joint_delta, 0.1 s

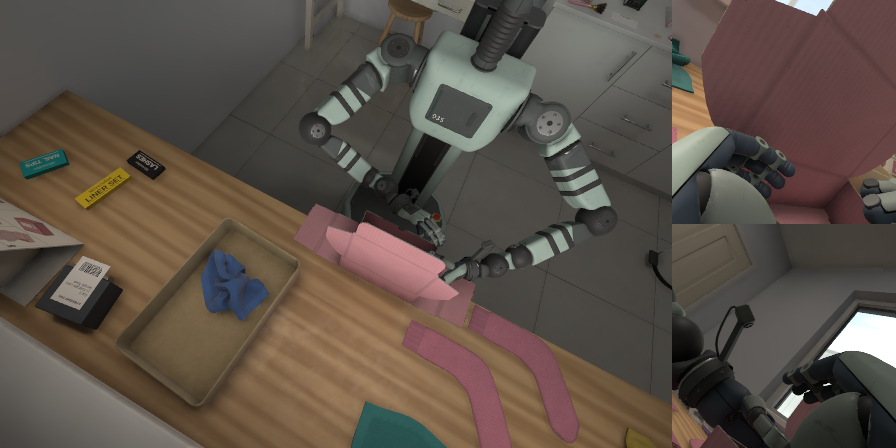R joints 68 28 55 114 -57 13 -129, 413 100 840, 45 76 -47, 26 39 88, 81, tips 13 -10 103, 18 88 105, 3 90 105, -10 90 102. L joints 43 62 105 107 -9 -15 -33, 485 101 835, -5 -99 -9, -100 5 1, 44, tips 13 -11 105, 18 -67 105, 4 -67 105, -11 -69 102. Torso joints 624. Base. Camera 915 -48 1664, -44 -11 -89, -45 88 11

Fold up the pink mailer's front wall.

R499498500492500496502499t495501499i500501500m500500500r500500500 L477486488477454472450499t500500500i500500500m500500500r496502500 B500500500
